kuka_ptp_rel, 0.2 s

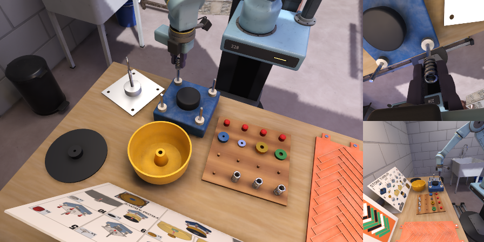R joints 10 30 -12 109 -4 49 -28, 511 -154 138, 0 0 -100, -21 -98 0, 18. Torso joints 541. Base. Camera 1013 39 605, -54 -20 -82, -38 93 3

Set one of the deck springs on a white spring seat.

PTP_REL {A1 0.04, A2 0.15, A3 0.05, A4 0.17, A5 0.18, A6 -0.39, A7 0.06}
GRIP(0.0)
